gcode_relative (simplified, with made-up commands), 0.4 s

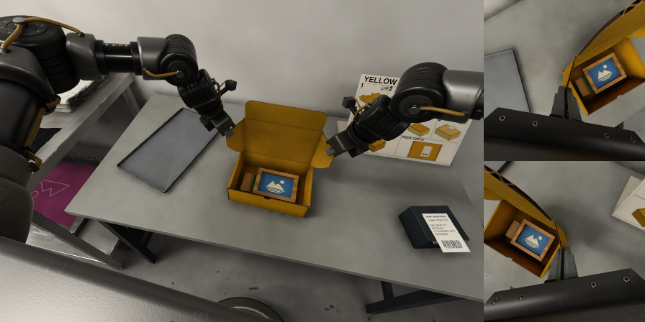R 608 -132 215, 32 23 -92, 66 -75 5, 2. L 607 186 214, 32 -23 -92, -67 -74 -5, 3. Base. Head 14 52. Camera 122 18 711, 60 15 -78, 25 -97 0

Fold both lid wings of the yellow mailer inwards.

T1 G91 G1 X-11.5 Y12.7 Z-1.6 A1.4 B-1.5 C-15.2 S4.4
T2 G91 G1 X-11.9 Y-11.7 Z-1.9 A-1.6 B-1.3 C15.6 S4.4
